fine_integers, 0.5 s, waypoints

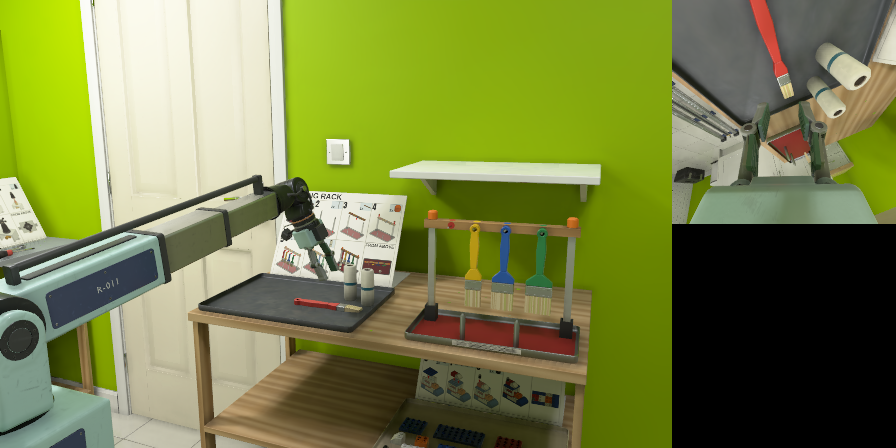R 882 -155 918, 21 -33 -92, 93 -22 29, 38. Base. Camera -462 -796 1337, 89 41 -19, 41 -91 -2
88238,-15473,91827,21804,16551,-501,3801,0,0,0

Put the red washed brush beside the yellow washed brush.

90833,-7092,87746,19909,19922,-4196,3803,1,-61,0
